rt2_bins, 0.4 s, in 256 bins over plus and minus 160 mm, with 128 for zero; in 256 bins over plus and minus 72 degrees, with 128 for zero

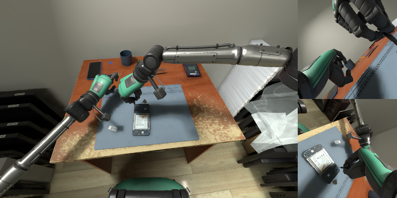R 457 66 844, 24 -7 -97, -27 95 -14, 1, tips 13 35 124, 21 50 123, 4 52 123, -9 33 67, -19 34 62. L 574 161 824, 74 -24 -63, -53 37 -76, 11, tips 17 -29 106, 18 -65 108, 7 -44 74, -10 -40 66, -21 -39 60. Base. Head 0 44. Camera 148 0 1258, 60 0 -80, 0 -100 0

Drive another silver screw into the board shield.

0 128 127 130 128 128 163 255 128 128 128 128 128 128 128 128 128 128 128 128 128 128 128 128 128 128 128 128 128 225 128 128 128 128 128 128 128 128 128 128 128 128 128 128 128 128 128 128 128 128
